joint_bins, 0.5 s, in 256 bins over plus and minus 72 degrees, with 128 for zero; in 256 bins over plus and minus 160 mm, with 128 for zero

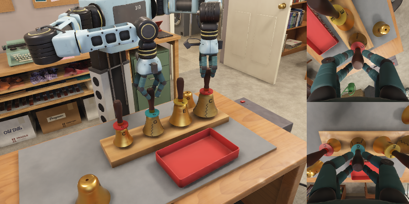R joints 84 60 -82 118 -92 94 167, 421 -222 218, 0 0 -100, 34 94 0, 17, tips 19 -17 131, 19 17 131, -19 17 131, -19 -17 131. L joints 91 13 -87 77 -90 93 -168, 507 12 234, 0 0 -100, -63 78 0, 17, tips 18 17 131, 19 -17 131, -19 -17 131, -19 17 131. Torso joints 705. Base. Camera 946 -747 599, -61 62 -49, 74 67 -6

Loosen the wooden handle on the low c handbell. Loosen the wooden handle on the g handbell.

128 128 128 128 128 128 126 6 128 135 128 128 121 129 128 120 128 128 134 128 128 128 128 128 128 128 130 8 128 121 128 128 134 127 128 135 128 128 121 128 128 128 128 128
